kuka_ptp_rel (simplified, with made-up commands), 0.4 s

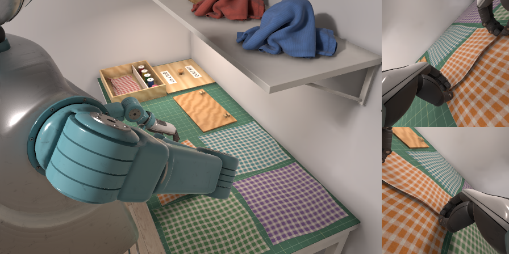R joints 53 4 -101 75 17 -83 114, 426 -12 814, -1 1 -100, 92 -40 -1, 3, tips 16 41 121, 20 56 123, 4 62 124. L joints 17 18 -25 83 24 -52 -3, 485 179 814, -1 1 -100, -91 40 1, 10, tips 16 -36 123, 21 -60 124, 4 -62 125. Torso joints 421. Base. Camera -85 -546 1587, 56 58 -59, 70 -71 -4

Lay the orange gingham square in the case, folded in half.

R: GRIP(7.1)
R: SET_thumb({thumb_x -1.3, thumb_y -4.9, thumb_z 3.0})
R: SET_index({index_x 0.0, index_y 1.0, index_z 1.5})
R: SET_middle({middle_x 0.0, middle_y -0.9, middle_z 1.0})
L: GRIP(8.8)
L: SET_thumb({thumb_x -1.1, thumb_y 4.6, thumb_z 2.9})
L: SET_index({index_x 0.0, index_y -1.8, index_z 1.0})
L: SET_middle({middle_x 0.0, middle_y -0.4, middle_z 0.8})
